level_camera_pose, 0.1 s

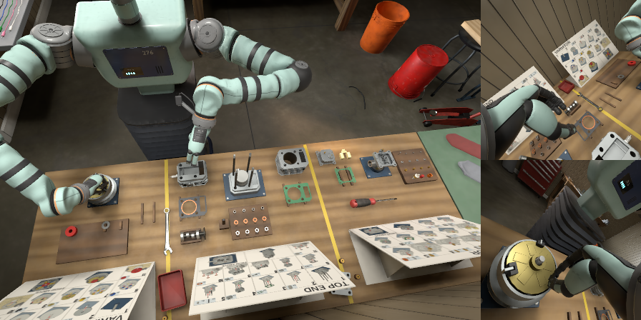R -452 876 309, 3 100 4, 37 -5 93, 4, tips 15 27 104, 15 50 105, 5 38 52. L -119 686 355, -26 97 1, 3 0 100, 30, tips 13 -18 105, 18 -61 105, 4 -60 105. Base. Camera 965, 4 89 44, 100 -5 0
R387719327503600504537495593004t500500500i500500500m500500500 L470671339474597501503500600030t500500500i500500500m500500500 B500500500

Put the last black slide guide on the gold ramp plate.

R387719327503600504537495593000t501508498i500493498 L470671339474596501503500600030m500499500
